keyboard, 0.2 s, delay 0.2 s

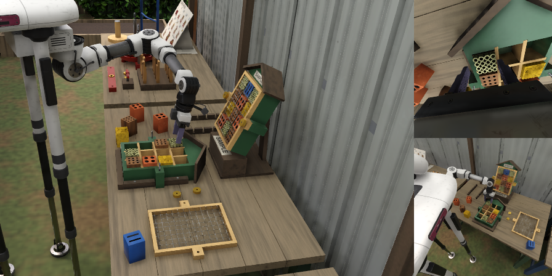R -70 866 1482, -18 98 -5, 23 -1 -97, 63. Base. Camera 1730, 3 51 86, 100 -6 0

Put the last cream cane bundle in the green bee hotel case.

> d19 r12 w41 i1 q2 l3 z4
